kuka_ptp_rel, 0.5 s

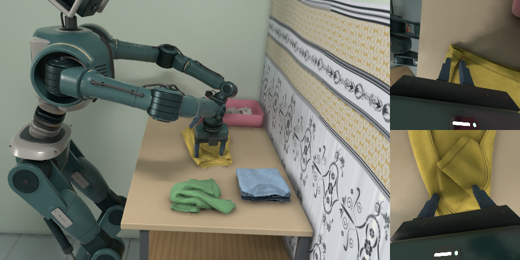R joints 84 24 -104 83 -82 56 -43, 505 -27 21, 1 35 -94, 99 12 6, 80. L joints 82 23 -105 54 116 -103 -53, 465 198 31, -61 -3 -79, 78 11 -61, 21. Torso joints 339. Base. Camera 336 -1390 646, 8 93 -37, 100 -6 6

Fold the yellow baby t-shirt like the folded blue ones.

R: GRIP(80.3)
L: PTP_REL {A1 2.74, A2 2.40, A3 0.83, A4 4.50, A5 -2.61, A6 3.36, A7 1.85}
